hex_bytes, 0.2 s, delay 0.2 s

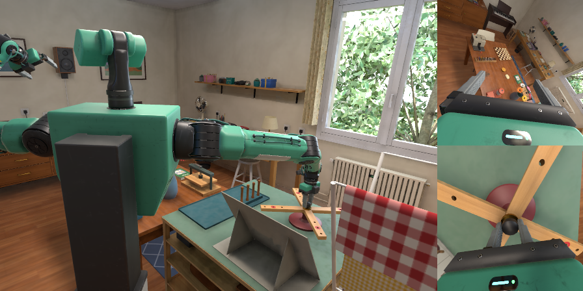R 482 675 1235, 0 100 0, 83 0 56, 34. L -784 39 1218, 4 44 90, 90 -41 16, 110. Base. Camera 786, 1 29 96, 100 -3 0

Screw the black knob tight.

8008008007FE7FFD4DFD4800800800800800800000800800800
